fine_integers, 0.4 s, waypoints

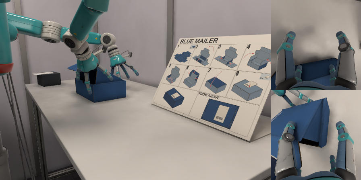R 421 -104 106, 46 42 -78, -55 -56 -62, 126, tips 0 -73 123, 73 0 123, 0 73 123, -75 0 122. L 629 0 69, 26 -26 -93, 64 -67 37, 126, tips 0 73 123, 73 0 123, 0 -73 123, -71 0 124. Base. Camera 74 -947 244, 54 82 -21, 83 -55 -2
42083,-10450,10588,-23120,9650,-3647,12610,0,-7323,12314,7253,0,12333,0,7283,12318,-7514,0,12205,62891,0,6945,25859,10339,2038,12610,0,7271,12286,7268,0,12288,0,-7300,12300,-7107,0,12386,0,0,0

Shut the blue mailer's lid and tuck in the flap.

42860,-10534,10363,-22997,9501,-3988,12559,0,-7236,12350,7229,0,12295,0,7240,12333,-6904,0,12516,62892,-36,6873,25884,10298,2056,12610,0,7220,12293,7260,0,12295,0,-7230,12271,-7356,0,12206,1,-2,1
